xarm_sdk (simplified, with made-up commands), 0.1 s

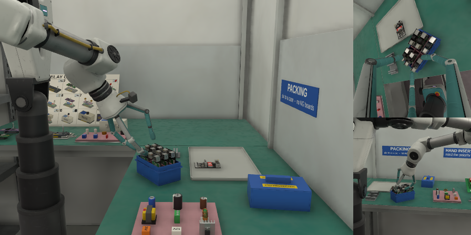R 410 -155 896, 48 35 -81, -65 -48 -59, 59, tips 0 -36 199, 32 18 200, -31 18 200. Camera 522 -1037 1162, -1 98 -20, 100 1 0
arm.set_servo_cartesian([410.5, -155.1, 895.6, -143.7, -0.2, -53.7])
arm.set_gripper_position(289)
arm.move_thumb(0.0, -36.0, 199.4)
arm.move_index(31.5, 18.0, 199.8)
arm.move_middle(-31.3, 17.9, 199.5)

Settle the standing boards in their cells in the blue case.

arm.set_servo_cartesian([411.2, -154.9, 892.2, -143.7, -0.2, -53.7])
arm.set_gripper_position(291)
arm.move_thumb(0.0, -35.6, 199.4)
arm.move_index(31.8, 18.5, 199.8)
arm.move_middle(-30.6, 18.2, 199.6)
